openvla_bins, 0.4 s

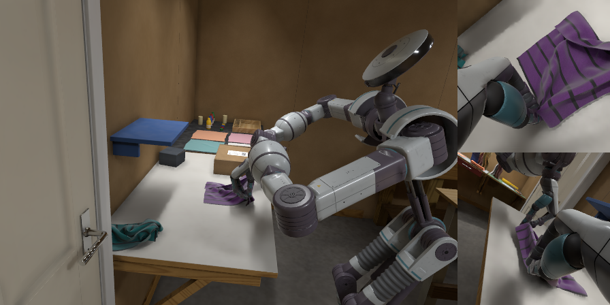R 140 119 1596, -26 96 -14, -33 -22 -92, 0, tips 18 52 154, 28 63 155, 5 63 155. L 79 177 1392, 23 93 29, 97 -20 -14, 0, tips 18 -50 154, 25 -68 156, 6 -64 154. Base. Camera 1509, 7 -95 -32

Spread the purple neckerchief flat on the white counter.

134 133 128 128 128 128 0 128 128 128 128 128 128 128 128 128 134 131 128 127 130 123 0 128 128 128 128 128 128 128 128 128 128 128 128
